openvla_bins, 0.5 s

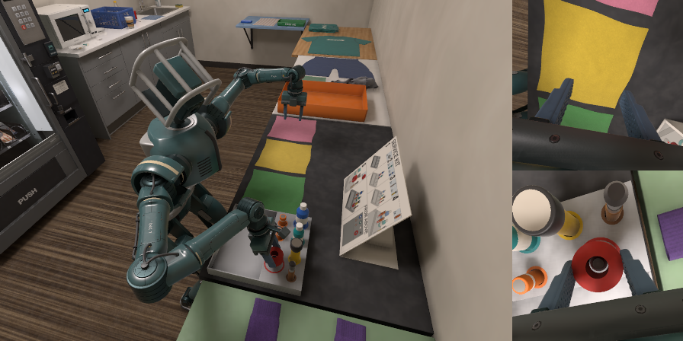R 58 271 889, 35 77 53, -29 62 -73, 56. L 175 -254 1324, 1 77 63, 97 14 -19, 60. Base. Camera 863, -2 -77 -64

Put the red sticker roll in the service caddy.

128 138 136 128 128 128 120 128 128 128 128 128 128 139 128 128 128
